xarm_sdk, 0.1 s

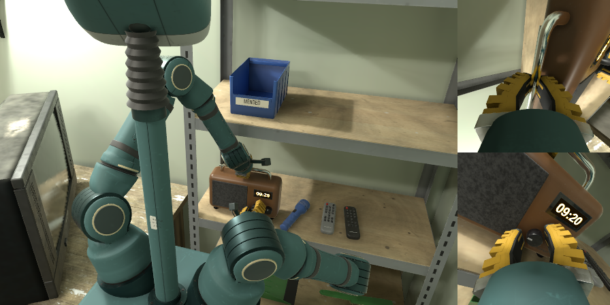R 532 -78 59, 100 0 0, 0 -74 67, 35. L 592 -29 182, 75 0 -67, -67 0 -75, 8. Camera -513 -302 875, 84 26 -49, 30 -95 1
right.set_servo_cartesian([531.7, -78.0, 59.1, 90.1, -47.9, 89.9])
right.set_gripper_position(338)
left.set_servo_cartesian([592.3, -29.3, 181.9, -131.8, 0.0, -89.9])
left.set_gripper_position(77)

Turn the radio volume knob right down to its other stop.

right.set_servo_cartesian([531.9, -77.9, 59.0, 90.1, -47.9, 89.9])
right.set_gripper_position(96)
left.set_servo_cartesian([592.8, -28.9, 181.7, -131.6, -0.2, -89.8])
left.set_gripper_position(16)
